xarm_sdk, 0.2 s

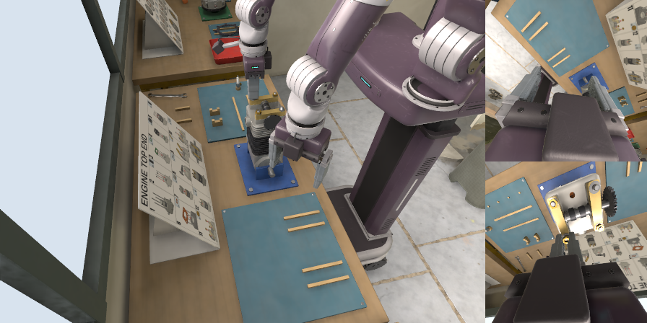R 421 -34 277, 0 0 -100, 14 99 0, 12. L 398 269 282, 0 0 -100, 70 -72 0, 94. Base. Camera 587 657 787, -12 -65 -75, -98 21 -2
right.set_servo_cartesian([421.4, -33.9, 277.1, -180.0, -0.1, 172.1])
right.set_gripper_position(110)
left.set_servo_cartesian([398.2, 268.6, 282.4, 179.8, -0.1, 44.1])
left.set_gripper_position(850)
base.move(0.0, 0.0, 0.0)

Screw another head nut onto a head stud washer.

right.set_servo_cartesian([421.5, -33.2, 273.3, -180.0, 0.0, 172.1])
right.set_gripper_position(69)
left.set_servo_cartesian([398.2, 268.5, 282.4, 179.8, -0.1, 44.1])
base.move(-0.1, 0.0, 0.0)
